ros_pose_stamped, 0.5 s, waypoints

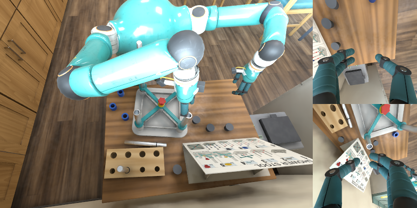R 520 -51 358, 12 21 -97, -79 62 4, 21, tips 0 -20 145, 12 19 146, -12 18 147. L 460 300 198, -1 1 -100, -87 49 1, 49, tips 0 34 145, 12 -32 146, -12 -32 146. Base. Camera 669 -243 787, -40 20 -89, 38 92 4
right_pose: {position: {x: 0.5203, y: -0.0510, z: 0.3582}, orientation: {x: -0.433, y: 0.893, z: 0.070, w: 0.103}}
right_gripper: {position: 0.0214}
right_thumb: {thumb_x: 0.0000, thumb_y: -0.0200, thumb_z: 0.1452}
right_index: {index_x: 0.0115, index_y: 0.0186, index_z: 0.1463}
right_middle: {middle_x: -0.0115, middle_y: 0.0183, middle_z: 0.1465}
left_pose: {position: {x: 0.4597, y: 0.3001, z: 0.1976}, orientation: {x: 0.503, y: -0.864, z: -0.006, w: 0.001}}
left_gripper: {position: 0.0488}
left_thumb: {thumb_x: 0.0000, thumb_y: 0.0337, thumb_z: 0.1454}
left_index: {index_x: 0.0115, index_y: -0.0322, index_z: 0.1461}
left_middle: {middle_x: -0.0115, middle_y: -0.0321, middle_z: 0.1462}
base: {forward: 0.0000, left: 0.0000, turn_left: 0.000}

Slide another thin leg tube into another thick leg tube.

right_pose: {position: {x: 0.4719, y: -0.2233, z: 0.2835}, orientation: {x: -0.471, y: 0.872, z: 0.002, w: 0.132}}
right_gripper: {position: 0.0249}
right_thumb: {thumb_x: 0.0000, thumb_y: -0.0216, thumb_z: 0.1452}
right_index: {index_x: 0.0115, index_y: 0.0206, index_z: 0.1463}
right_middle: {middle_x: -0.0115, middle_y: 0.0203, middle_z: 0.1466}
left_pose: {position: {x: 0.4597, y: 0.2999, z: 0.1977}, orientation: {x: 0.503, y: -0.864, z: -0.007, w: 0.001}}
left_gripper: {position: 0.0489}
left_thumb: {thumb_x: 0.0000, thumb_y: 0.0335, thumb_z: 0.1453}
left_index: {index_x: 0.0115, index_y: -0.0325, index_z: 0.1462}
left_middle: {middle_x: -0.0115, middle_y: -0.0324, middle_z: 0.1461}
base: {forward: -0.0001, left: 0.0000, turn_left: 0.000}
